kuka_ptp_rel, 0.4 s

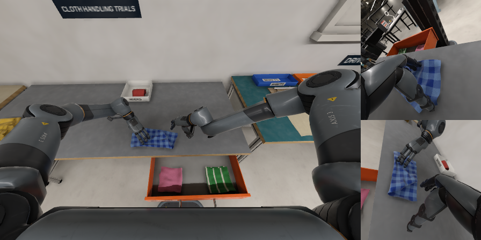R joints 84 48 -119 108 24 -18 73, 504 -3 889, -1 -1 -100, 58 82 -2, 96, tips 17 -13 122, 29 106 123, 6 107 125, -18 107 121. L joints 66 47 -114 47 -30 74 33, 520 264 817, 3 -1 -100, 71 71 2, 96, tips 17 13 122, 29 -107 123, 6 -108 124, -18 -107 121. Torso joints 736. Base. Head 0 52. Camera 124 -1 1484, 62 0 -79, 0 -100 0

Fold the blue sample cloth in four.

L: PTP_REL {A1 -0.44, A2 -1.00, A3 -0.04, A4 -2.56, A5 0.48, A6 1.22, A7 -0.92}
